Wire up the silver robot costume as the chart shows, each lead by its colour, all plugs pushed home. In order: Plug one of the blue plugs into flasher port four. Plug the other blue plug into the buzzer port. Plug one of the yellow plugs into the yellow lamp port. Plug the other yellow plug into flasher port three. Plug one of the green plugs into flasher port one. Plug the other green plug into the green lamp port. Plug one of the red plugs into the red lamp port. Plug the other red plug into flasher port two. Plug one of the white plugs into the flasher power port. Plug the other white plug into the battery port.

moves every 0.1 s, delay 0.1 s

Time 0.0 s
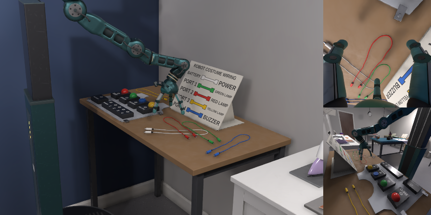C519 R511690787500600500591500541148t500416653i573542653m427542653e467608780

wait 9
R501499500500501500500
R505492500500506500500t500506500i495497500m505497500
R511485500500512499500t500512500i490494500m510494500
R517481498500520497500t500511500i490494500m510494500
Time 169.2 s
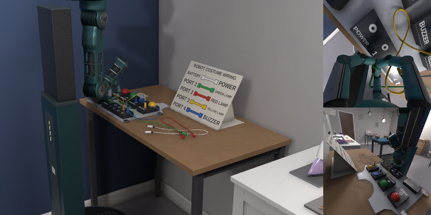C519 R431692826500600500584500446006t500486637i506503632m488507638e417655760

R510498510500525500500
R510500509500524500500
R508501508500520500500
R507502507500515500500
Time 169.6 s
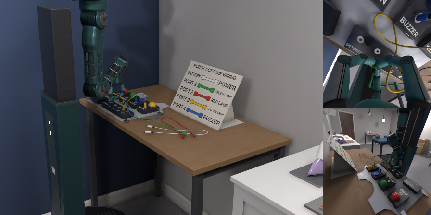C519 R434692829499600500564500423006t500486637i506504633m488507637e418656760

R505503505501510499500
R504502504501506499500
R501501502
R501501501500501500500
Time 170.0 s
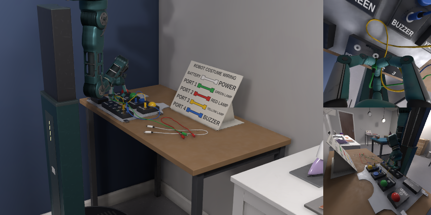C519 R436693831500600500553500415006t500486637i506504633m488507637e417655760

hold
hold
hold
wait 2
R500502499499500504500
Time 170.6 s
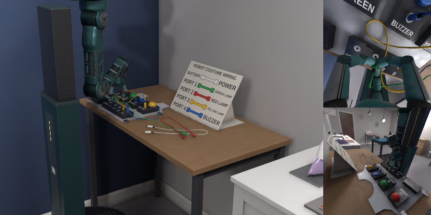C519 R437693831500600500552500415006t500486637i506504633m488507637e418655760

R500504499497500508500
R500506500496500510500
R500507500496500511500
R500506500497500508500
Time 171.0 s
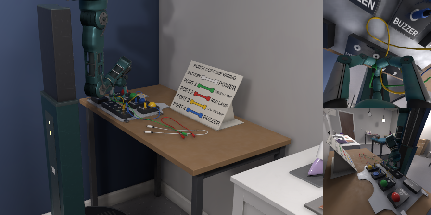C519 R436695831489599496552502415006t500486637i506504633m488507637e419656764

R500506499498500504500
R499505499
R499505500
R500506500t500509495i498499499m511494493
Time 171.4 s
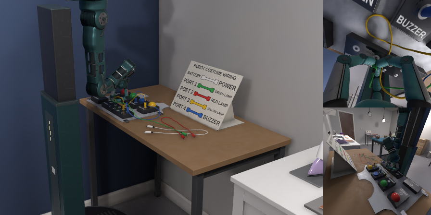C519 R436697831483598494552503415006t500486637i506504633m489507637e420656765

R500506500i497498498m512493492
Rt500510494i496498497m513493491
hold
hold
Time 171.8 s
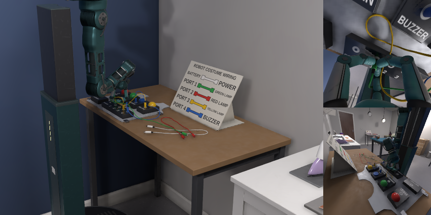C519 R436698831483598494552504415006t500487637i507504633m488507637e420656765

R501504499499500503500t500513491i492495493m517490486
R502505499499500504500t500514490i490494492m519489485
R503507500499500503500t500515490m519489484
R502508499
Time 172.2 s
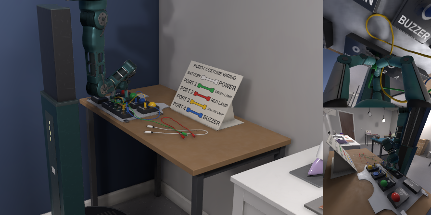C519 R436698831480598493552505415006t500487637i506504632m488507637e421656766

R501509499
R501510499
R501508499
hold
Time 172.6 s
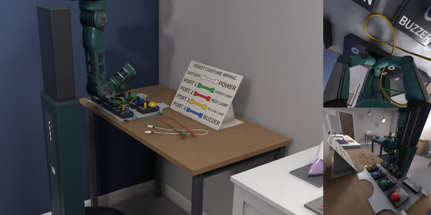C519 R436700831478597493552506415006t500487637i506504632m488507637e421656766

hold
hold
hold
R501503500t500513491i492495494m517490486
R500501500t500508494i497498498m510494492
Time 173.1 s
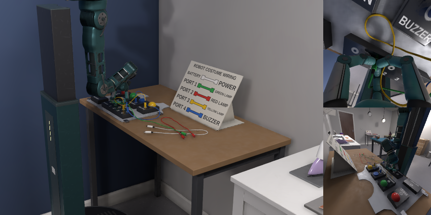C519 R436700831478597494552506415006t500487637i506504632m488507637e421656766

R500500500t500499499i506504503m500500498
Rt500496499i509505504m496502499
Rt500495500i510506505m496503500
Rt500496500i505503502m496502500
